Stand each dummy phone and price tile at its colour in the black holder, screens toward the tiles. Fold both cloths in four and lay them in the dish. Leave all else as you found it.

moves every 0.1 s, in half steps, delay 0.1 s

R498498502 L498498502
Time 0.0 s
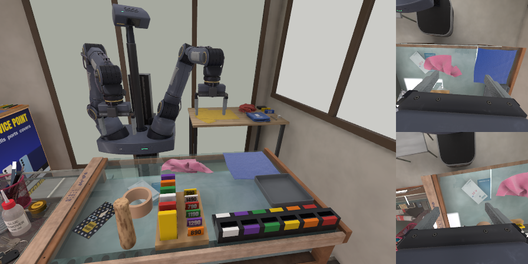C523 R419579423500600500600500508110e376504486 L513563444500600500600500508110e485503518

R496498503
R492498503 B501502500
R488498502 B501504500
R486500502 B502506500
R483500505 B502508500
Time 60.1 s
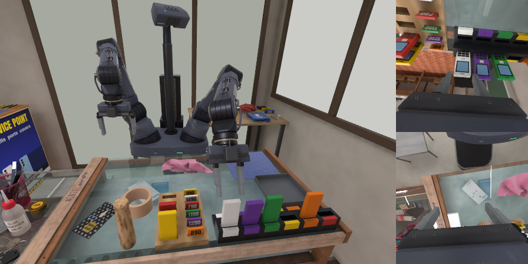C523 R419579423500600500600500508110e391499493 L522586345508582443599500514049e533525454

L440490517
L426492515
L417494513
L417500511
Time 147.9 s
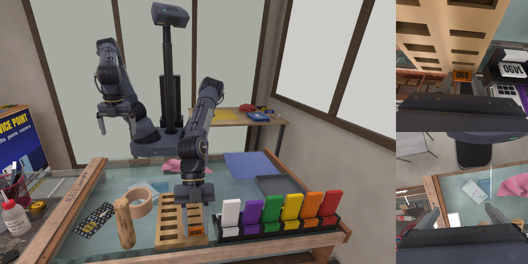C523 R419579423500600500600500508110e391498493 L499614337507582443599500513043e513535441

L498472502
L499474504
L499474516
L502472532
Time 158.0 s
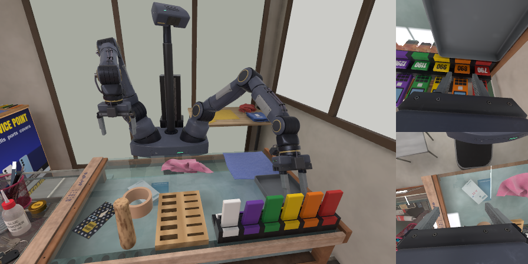C523 R419579423500600500600500508110e391498493 L580605364507582443599500513048e558528469

hold
hold
L497490517502506498497
L496482535505514495497
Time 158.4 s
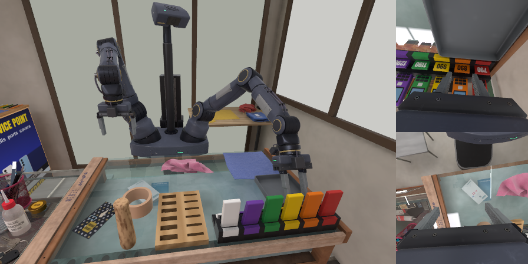C523 R419579423500600500600500508110e391498493 L580605365507582443599500513048e559528469

L496472556507522493500
L496468568509530492500
L498472571511532492500
L497482565513532492500
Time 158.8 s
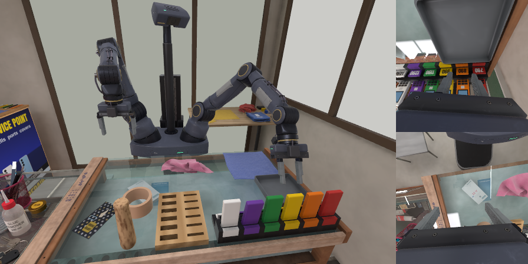C523 R419579423500600500600500508110e391498493 L579599376502585447600495495045e560523478

L496492558513532492500
L497500553513534492500
L501504551511532492500
L499504553511532492500
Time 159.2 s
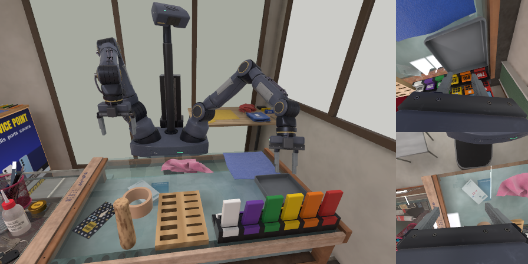C523 R419579423500600500600500508110e391498493 L579598388496589455595490471045e561520485

L499504551513532492500
L499504551513534492500
L499504551513534492500
L499502553511532492500
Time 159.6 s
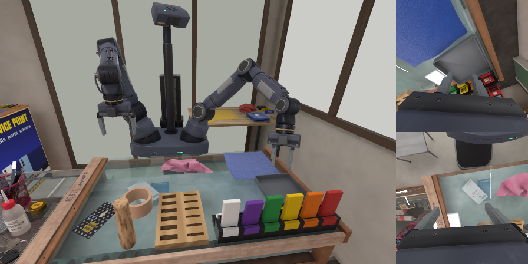C523 R419579423500600500600500508110e391498493 L580600398492593464585488449045e562519490

L501502553510532490500
L501504553510532490500
L501504551513532492500
L501504551513532492500
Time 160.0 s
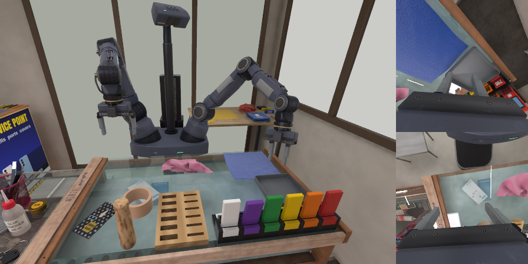C523 R419579423500600500600500508110e391498493 L580601409491596473569487429045e561517494

L501502551511532492500
L501502553511530492500
L501502553513532492500
L501504553512532490500
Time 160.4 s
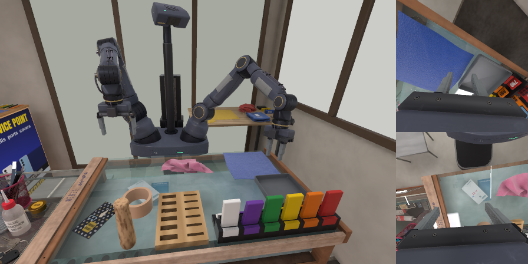C523 R419579423500600500600500508110e391498493 L581602420492598484551490414045e560516497

L501502551510532490500
L501502553511532492500
L503502552513532492500
L503502548513532492500
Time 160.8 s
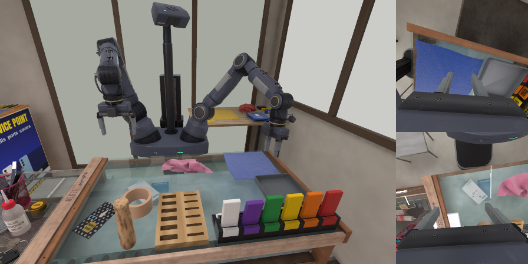C523 R419579423500600500600500508110e391498493 L582602430496600493528495404045e558513501

L501502540509526492500
L501500530505518495500
L501500518504510497500
hold
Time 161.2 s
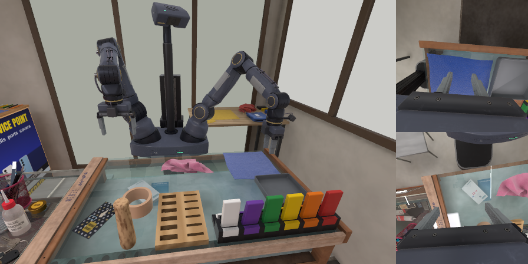C523 R419579423500600500600500508110e391498493 L583603437500600499512499401045e556511503

hold
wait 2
L496498501
L494498501 B500502500
L490498502 B500503500
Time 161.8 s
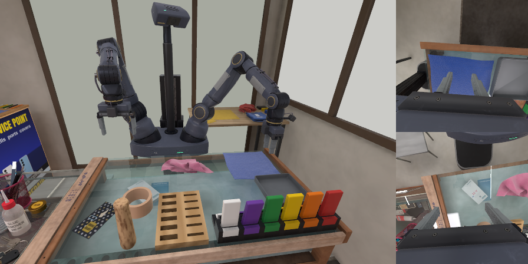C523 R419579423500600500600500508110e391498493 L582603438500600500511500401045e555511503

L490498500 B499505500
L487498498e503502504 B499506500
L486498499 B499507500
L484500499 B499508500
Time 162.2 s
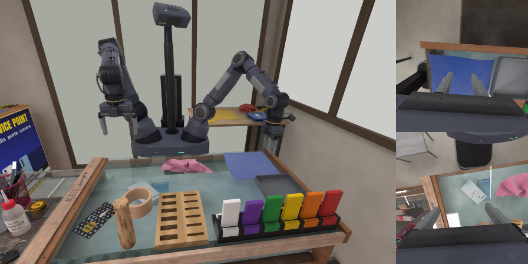C523 R421579423500600500600500508110e393498493 L582603437500600500511500401045e557511504

L479498498 B499510500
L477498498 B499511500
L477498498 B499511500
L475498496 B498512500
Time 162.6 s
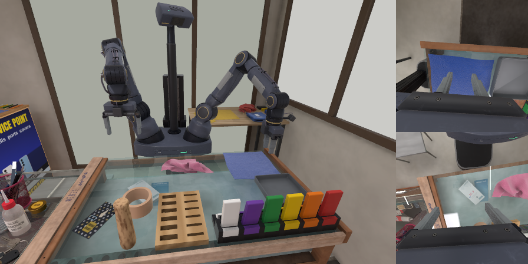C523 R425579424500600500600500508110e397498494 L582603438500600500511500401045e560510505

L471498495 B498514500
L471498495 B498515500
L473498497 B498515500
L467498496 B498515500
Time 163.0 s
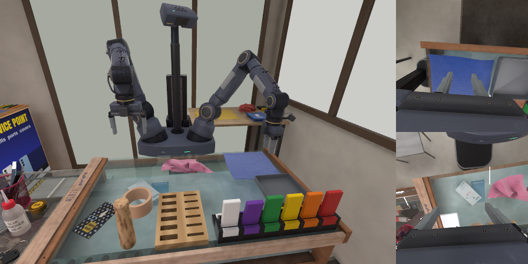C523 R430579425500600500600500508110e402498495 L582603438500600500511500401045e565510506

L465498496 B498516500
L464498494 B498517500
L466500494 B498517500
L469500495 B498517500
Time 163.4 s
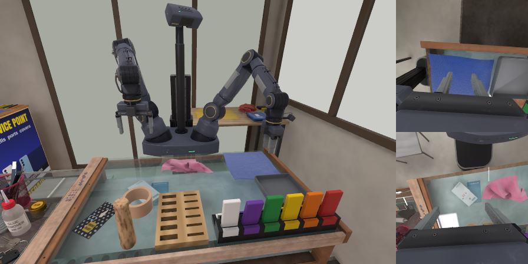C523 R436579427500600500600500508110e409498497 L582603438500600500511500401045e570509507

L462498494 B498517500
L462498494 B498518500
L464498494 B498518500
L467498496 B498517500
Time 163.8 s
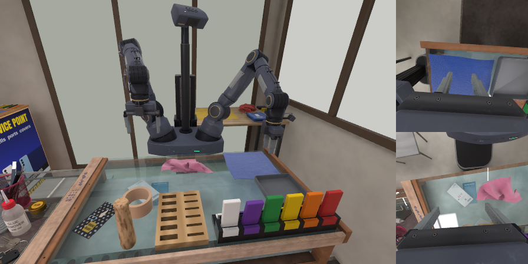C523 R445579428500600500600500508110e418498498 L582603437500600500511500401045e578509507

L467498496 B498516500
L464498494 B498517500
L466498494 B498516500
L471500497 B498516500
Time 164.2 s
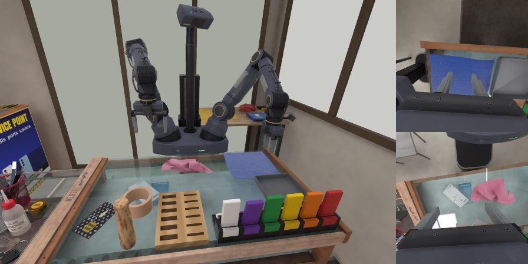C523 R451579429500600500600500508110e423498500 L582603437500600500511500401045e583509507

L469498497 B498515500
L471498497 B499514500
L473498495 B499513500
L475498494 B499513500
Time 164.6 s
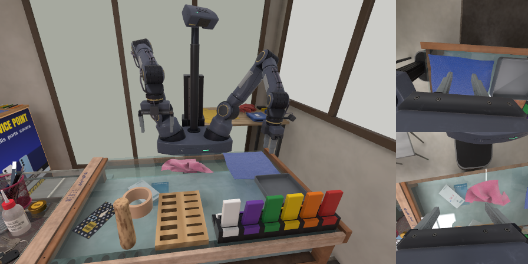C523 R457579431500600500600500508110e430498501 L582603438500600500511500401045e589509507

L477500498 B498511500
L478498500 B498510500
L480498500 B499509500
L484498499 B499509500
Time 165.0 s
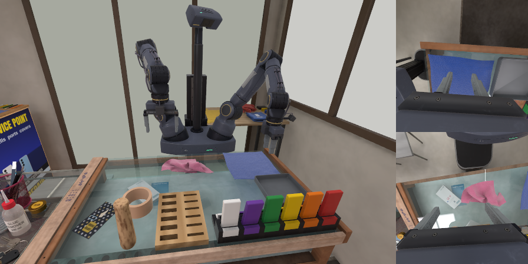C523 R462579432500600500600500508110e434498502 L582603438500600500511500401045e594509507

L485500497 B499507500
L488498500 B499506500
L490498502 B500504500
L492498499 B500503500
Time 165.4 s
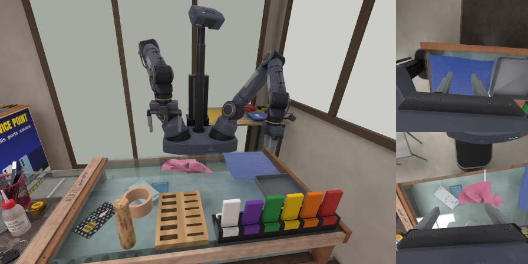C523 R465579432500600500600500508110e437498502 L583603438500600500511500401045e597509506

hold
hold
hold
R511504502500492500460 L498500502
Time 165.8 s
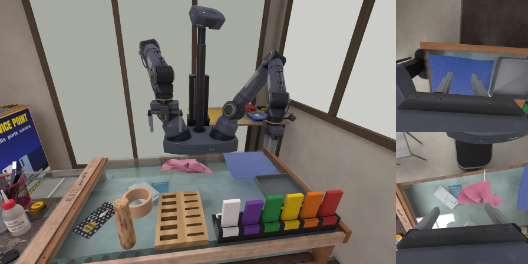C523 R466579432500600500600500508110e438498502 L582603437500600500511500401045e598509506

R525508502500484500460 L498504502
R541514503500476500460 L500508502
R549518503500470500460 L500508502
R556522504500466500460 L500508502
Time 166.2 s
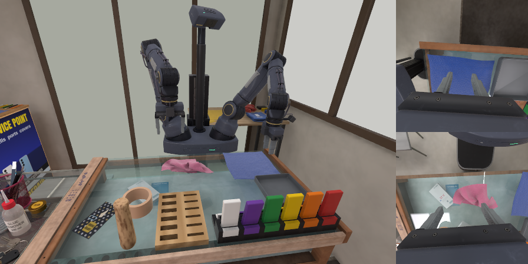C523 R472581432500600500598500521085e441498501 L582604438500600500511500401045e598509505

R555522502500466500469 L500508502
R555520502500466498500 L498510500
R555520502500466498500 L498510500
R557520502500464498500 L498510502
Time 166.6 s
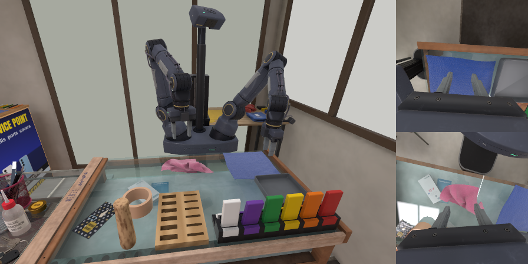C523 R485586432500600500588500547046e449498495 L582607437500600500511500401045e599510504

R557522502500464500500 L500508502
R555520502500466500500 L500508502
R556520504498466500500 L498508502
R556520504498466498500 L498510502
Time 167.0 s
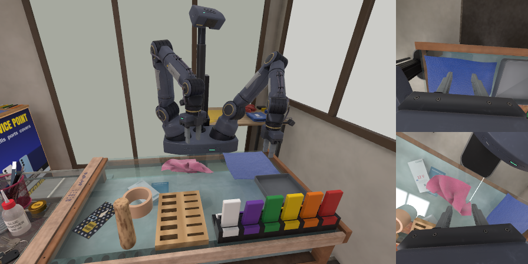C523 R496591432500600501575500566046e455499491 L583609437500600500511500401045e599511503

R555520502500466498500 L498510502
R555522502500464500500 L498510502
R555520502500464500500 L498508502
R556520504500464498500 L498508502
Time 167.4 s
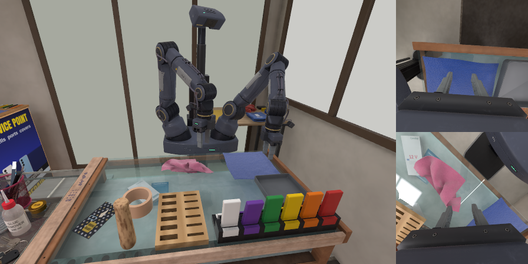C523 R508595432499600500556500583046e462501487 L583611437500600500511500401045e600511502

R555520502500466498500e541514480 L498508500
R553522501500466500500 L498508500
R555520502500466500500 L498508502
R555520502500466498500 L498510502
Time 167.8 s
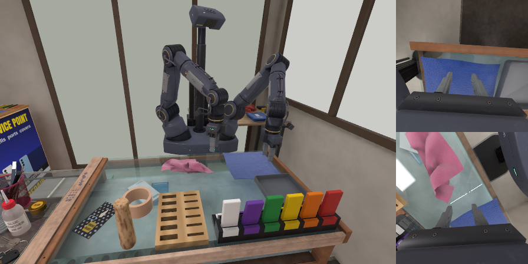C523 R520600432499600500533500594046e471504482 L583613437500600500511500401045e600512501

R555520502500466498500 L498510502
R555524502500464498500 L498508502
R553530503500466500500 L498508502
R551544503500470500500 L498508502
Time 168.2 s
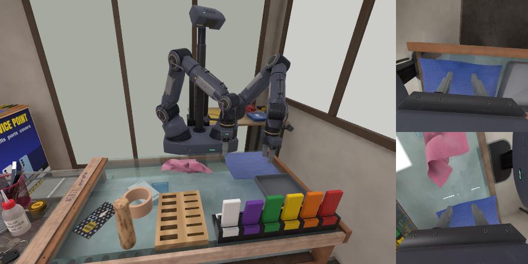C523 R532605432500600500508500600046e478508477 L583615437500600500511500401045e601513500

R548556506500474498500 L498508500
R538554506500480498500 L498506500
R527542505498486498500 L496504501
R513524504498492500500 L496502503
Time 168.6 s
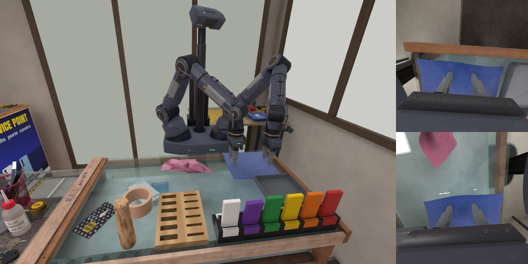C523 R542616433500600501491499600046e487514472 L583617437500600500511500401045e602514499

hold
hold
hold
R498498500
hold
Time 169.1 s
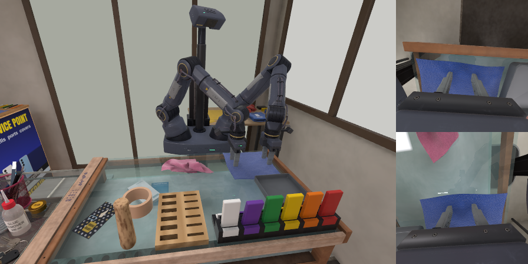C523 R543618433500600500489500599046e489516471 L583618437500600500511500401045e602514499

R498502500 L498502502
R498506502 L498506502
R498508502 L498508502
R498508502 L498508500
R496506501 L498506500
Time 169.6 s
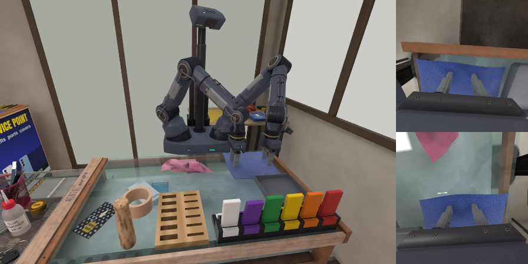C523 R543619433500600500489500599046e490517471 L583619437500600500511500401045e602514498

R496506503 L498506502
R498506502 L498504502
R498506502 L498506502
R498506502 L498506500
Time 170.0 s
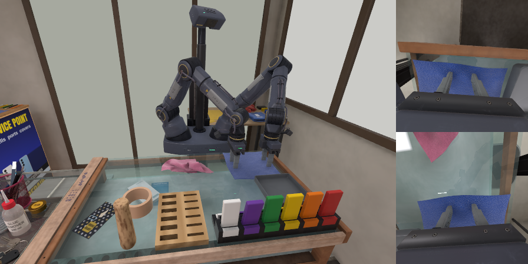C523 R543621433500600500489500599046e490517470 L583621437500600500511500401045e603515497

R498498502 L498498502
hold
hold
hold
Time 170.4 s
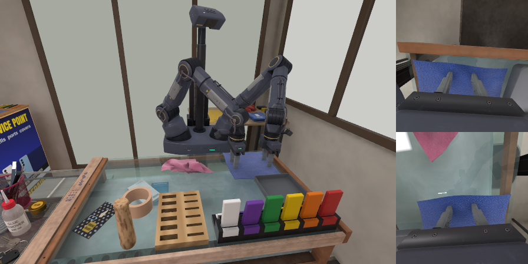C523 R543621433500600500489500599046e490517470 L583621437500600500511500401045e603515497

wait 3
R498502500 L496500501
R498504500 L496502501
R498506502 L498504502
R498508502 L498506502
L498504502
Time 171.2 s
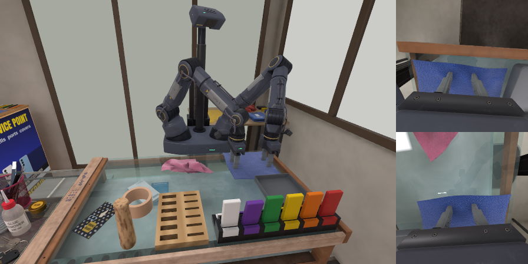C523 R543621433500600500489500599046e490517470 L583621437500600500511500401045e603515497

R498506502
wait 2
R496506503500500500497 L498504502500500500497
R496504503500500500496
R498504502500500500508
R498504500500500500497 L498502502500500500508
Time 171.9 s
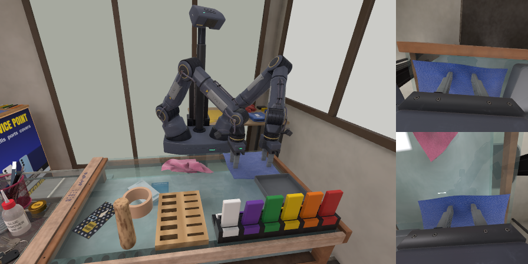C523 R543621433500600500489500599043e490517470 L583621437500600500511500401045e603515497

L498502502500500500497
L498504502
R496506503500500500508
R496504503500500500497 L498504502500500500508
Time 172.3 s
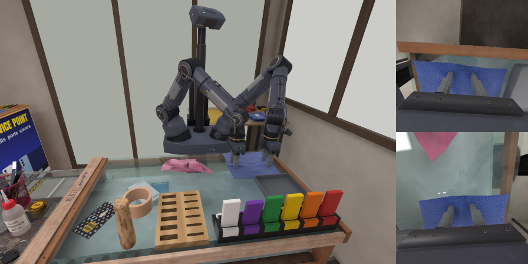C523 R543621433500600500489500599040e490518470 L583621437500600500511500401039e603515497

L498504502500500500497
hold
R496506503500500500497 L498502502
L498502502500500500508
